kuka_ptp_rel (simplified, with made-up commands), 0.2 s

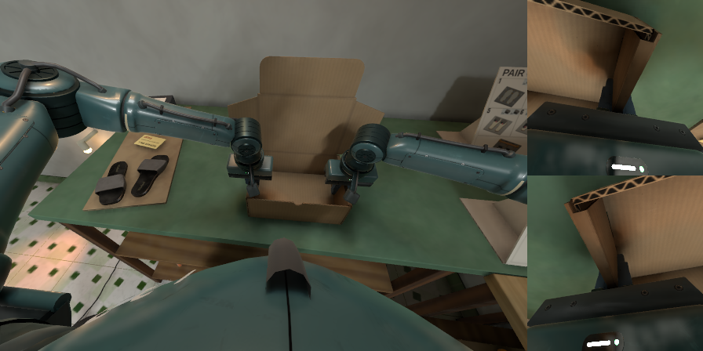R joints 76 45 -90 109 67 -80 66, 467 -176 37, 21 -1 -98, 1 100 -1, 9. L joints 95 24 -112 102 78 -67 81, 467 69 38, 21 0 -98, 1 100 0, 9. Torso joints 405. Base. Head 5 48. Camera 108 7 481, 67 6 -74, 9 -100 0

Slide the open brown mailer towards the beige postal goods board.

R: PTP_REL {A1 0.25, A2 0.06, A3 0.23, A4 0.10, A5 0.34, A6 -0.32, A7 -0.10}
R: GRIP(8.6)
L: PTP_REL {A1 0.27, A2 0.16, A3 0.22, A4 0.15, A5 0.32, A6 -0.28, A7 -0.17}
L: GRIP(8.3)
